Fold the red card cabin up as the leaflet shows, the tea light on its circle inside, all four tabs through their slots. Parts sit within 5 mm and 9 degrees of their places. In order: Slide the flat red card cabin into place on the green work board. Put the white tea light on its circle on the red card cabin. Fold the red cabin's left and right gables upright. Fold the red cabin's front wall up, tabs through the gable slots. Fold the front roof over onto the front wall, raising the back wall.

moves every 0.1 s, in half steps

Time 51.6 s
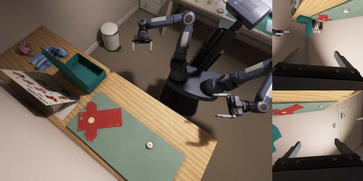C567 R514691400493507400598485492110e594669456 L615688304401507508492501400110e715661360

hold
R500496500 L500496500
R500488500e500488500 L500488500e500488500
R502476501e500476500 L502478501e500476500
R502466501e500464500 L503468499e500464500
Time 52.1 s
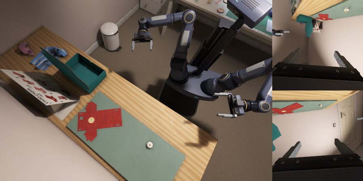C567 R514688400493507400598485492110e594667455 L615684304401507508492501400110e716658361

R503458499e500460500 L503458499e500460500
R501448498e501456498 L500448500e502458501
R500448500e501458498 L500448500e501460503
R500454500e500460500 L500454500e501460503
R501460498e500460500 L503458499e500460500
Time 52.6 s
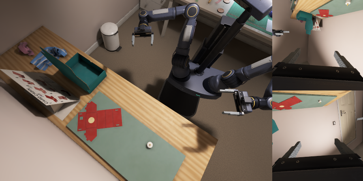C567 R514675400493507400598485492110e595655455 L615671304401507508492501400110e716647361

R503458499e500460500 L502458501e500458500
R502460501e500460500 L500462500e500458500
R502458501e500460500 L500460500e500458500
R500460500e499460502 L500460500e501458498
R500460500e500458500 L503458499e500458500
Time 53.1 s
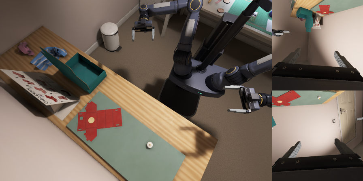C567 R514664400493507400598485492110e595644455 L615660304401507508492501400110e716636361

R500458500e500458500 L502458501e500458500
R501458498e500458500 L501458498e500458500
R503454499e500458500 L500456500e500458500
R502458501e500458500 L501460498e500460500
R502460501e500460500 L502460501e500460500
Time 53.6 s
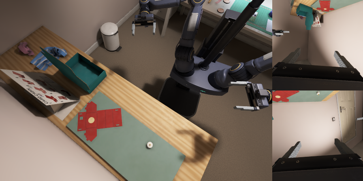C567 R514652400493507400598485492110e595633455 L615649304401507508492501400110e716625361

R500460500e500460500 L502460501e500458500
R501458498e500458500 L501458498e500458500
R501462498e500460500 L500462500e498458499
R500470500e497462501 L500470500e499460497
R502478501e497470501 L502480501e499468497
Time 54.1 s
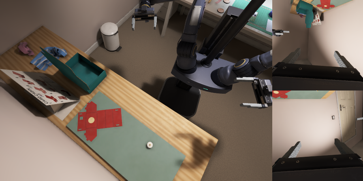C567 R514643400493507400598485492110e594622455 L615639304401507508492501400110e716613361

L502490501e498484499
hold
hold
hold
hold
R500498500
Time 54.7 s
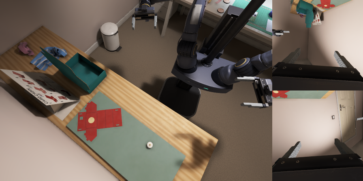C567 R514642400493507400598484492110e594620455 L615639304401507508492501400110e715611361

B504493497
B511481492
B518468487
B523459483
B526453480
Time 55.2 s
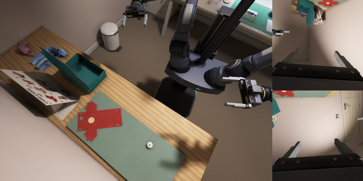C567 R497642405489507401598485488110e582620456 L593638304401507512488501401110e700611357

B526452479
B524457482
B520466485
B512478490
B505491496
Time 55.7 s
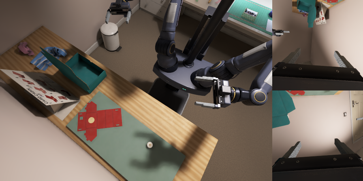C567 R476642411483507402597484482110e562620458 L566639305402507518482501402110e673611352

hold
B500500500
B501498499
B502497499
B502496499
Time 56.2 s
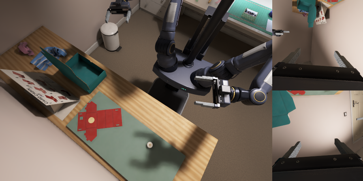C567 R476642412483507402597484482110e561620458 L566638305402507518482501402110e672611352

B503495498
B503495498
B503495498
B503494497
B504493497
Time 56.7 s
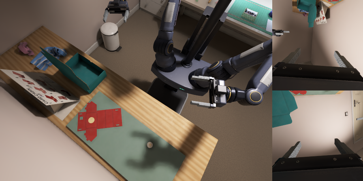C567 R473642413482507402597485481110e558620459 L562638306402507519481501402110e668611351

B505492497
B505492497
B505492496
B505491496
B505491496
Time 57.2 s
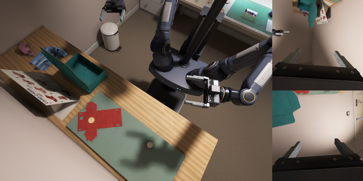C567 R467642415481507402597485480110e554620459 L555638306402507520480501402110e662611350

B505491496
B505491496
B505491496
B505491496
B505491496
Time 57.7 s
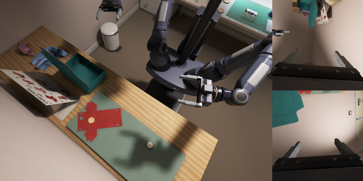C567 R462642417479507402596484479110e549620460 L549638307403507521479501402110e656611350

B506491496
B506491496
B505491497
B504491497
B504492497
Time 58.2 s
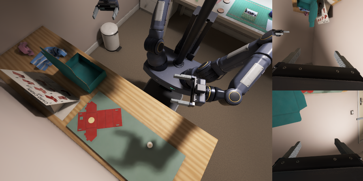C567 R456642419478507403596484477110e544620461 L541638308403507523477501403110e650611349

B504493497
B504494497
B504494497
B503494497
B503495498
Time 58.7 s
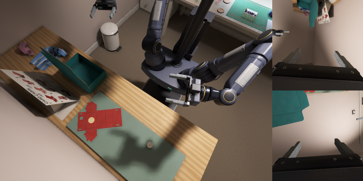C567 R453642420477507403596485476110e541620462 L537638309403507524476501403110e645611349

B502496499
B502497499
B502498499
B501498499
hold
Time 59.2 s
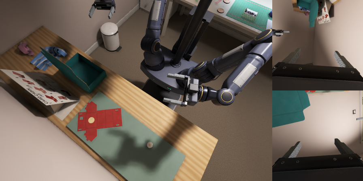C567 R451642421477507403596484476110e539620462 L534638309403507524476501403110e643611348

hold
hold
hold
hold
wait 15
R507506485508498513486 L499508496492498499460
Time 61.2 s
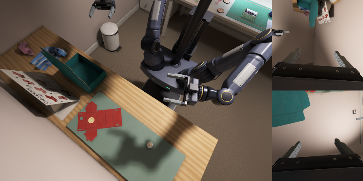C567 R451642421477507403596484476110e539620462 L534638309403507524476501403110e643611348

R511512466518494531500 L499520489482496498460
R519524439528486551500 L500534481467494498460
R523534419537480568500 L498546472455492496500
R521536421537478568500 L498546474456492494460
R517532434531478556500 L498538479464494493469
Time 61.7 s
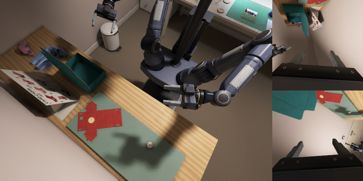C567 R456650403483525405591541495096e543621463 L533649303402517514481469407072e642611347

R515528440526478550500 L500534481468496494500
R515530433525476552500 L500536481466496494500
R517544413531466567500 L498548474457496491500
R516558390539454584500 L498560468444496484500
R513566378539446588500 L497566463441498481500
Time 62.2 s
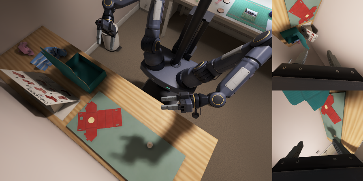C567 R459661382491543410552579532096e536621465 L533660297404528503480439423062e640611345

R513568374537440587500 L497568463441500481500
R508570377535438582500 L499568462442502477500
R503572377532434577500 L499566462443504476500
R498572380530430572500 L498566466445508474500
R494576379530428570500 L500568466448510471500
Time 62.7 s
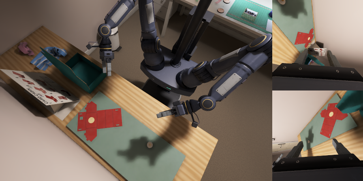C567 R461682345501569427450563559096e512613445 L532681286412546485460413471062e633610339

R489578381528428565500 L501568465449510469500
R486576386523428560500 L501568465451512468500
R479574393521430553500 L502566467454514467500
R474576395521430546500 L502566467456516467500
R471576401519436540500 L502566467458518466500
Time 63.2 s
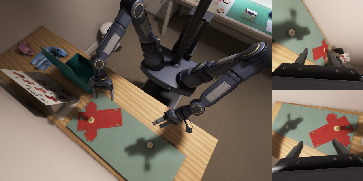C567 R455703315505584447402515514096e498613402 L532699276426561472434426515062e624612329

R466576403514442534500 L502566467461520463500
R461570412509462524500 L501562469465522464500
R456566419505480512500 L501564471468524463500
R453564424 L503566470470524461500
R446566431 L501564471472526462500
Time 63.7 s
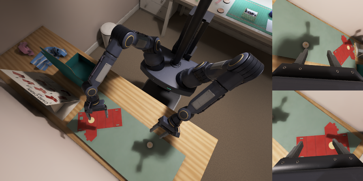C567 R444722291506589454401500488096e487631374 L532718267443575465421463549062e609615320

R442562440 L501564471476528463500
R439558449 L503564470478530464500
R441550462 L502556473483526467500
R446542472 L503550478486524470500
R459528485 L502534486490518478500
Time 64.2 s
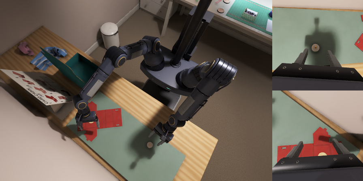C567 R430736280506588454401500489096e477654361 L532732260457583464430494571062e588621318

R477516493 L503520490495510488500
R490504499 L503508497497504495500
hold
L501500503500500500500
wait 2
L502498501
hold
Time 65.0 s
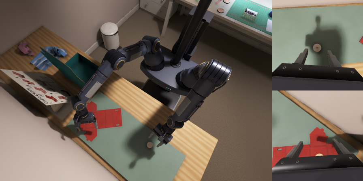C567 R427738279505588453401500490096e475659360 L532735259461585464433500574062e583623318

R503496503 L504496501
hold
hold
hold
R503518497 L494520494
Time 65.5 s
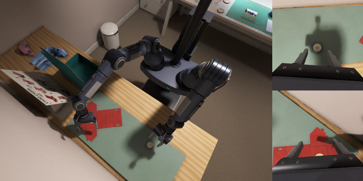C567 R427738279505588453401500490096e475658360 L532735258461585464433500574062e584623318

R502540492 L487544488
R503556490500498500500e498546480 L483560482
R503558490499498502500 L481562481
R502548492 L485554487
R502534494 L492538493
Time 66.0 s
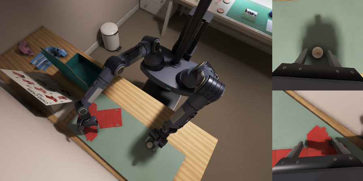C567 R427751277505588454401500489096e474668357 L527750254461585465433500574062e581634306

R503516499 L499518497
hold
hold
hold
R502498501500500500474 L499498502500500500469
hold
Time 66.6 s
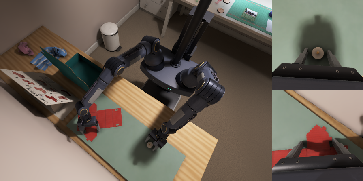C567 R427754276505588453401500489096e474670356 L527752254461585464433500574062e581636303

hold
hold
hold
hold
hold
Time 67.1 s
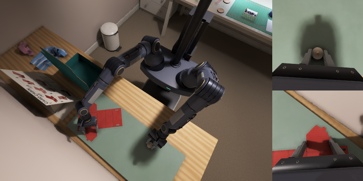C567 R427753276505588453401500489075e474670356 L527752254461585464433500574036e581636304

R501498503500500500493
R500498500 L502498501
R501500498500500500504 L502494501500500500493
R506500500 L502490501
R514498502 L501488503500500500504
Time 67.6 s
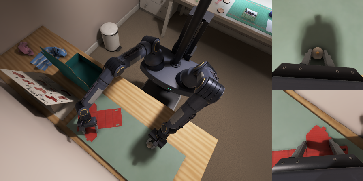C567 R428754276505588453401500489075e474670356 L527751254461585465433500574036e581635304

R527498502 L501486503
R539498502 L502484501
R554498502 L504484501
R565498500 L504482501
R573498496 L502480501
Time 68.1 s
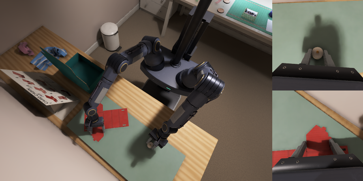C567 R441753276505588453401500489075e478661356 L527747254461585465433500574033e580633308

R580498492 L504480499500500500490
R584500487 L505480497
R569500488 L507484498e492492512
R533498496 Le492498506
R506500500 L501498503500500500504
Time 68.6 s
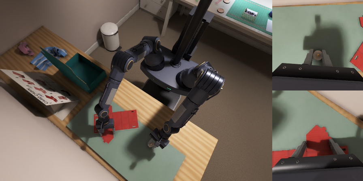C567 R456753273505588453401500489075e486653353 L528743253461585465433500574027e579630311

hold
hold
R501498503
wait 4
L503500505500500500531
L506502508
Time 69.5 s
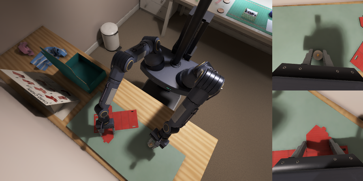C567 R456754273505588453401500489075e486653354 L528743253461585465433500574031e579630311

L507502511
L507504511
L504514508
L501524503
L500528500
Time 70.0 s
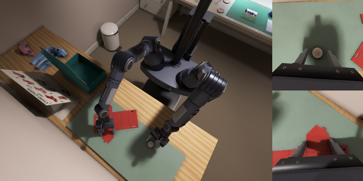C567 R456753273505588453401500489075e486653354 L529746255461585465433500574062e582631308

L500526500
L498522499
L498516499
L500508500
hold
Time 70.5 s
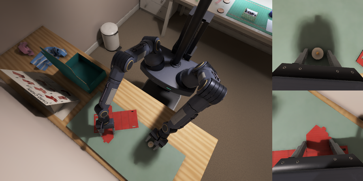C567 R456753273505588453401500489075e486653353 L528752255461585465433500574062e583635303

hold
hold
hold
L501498503499500502468
hold
hold
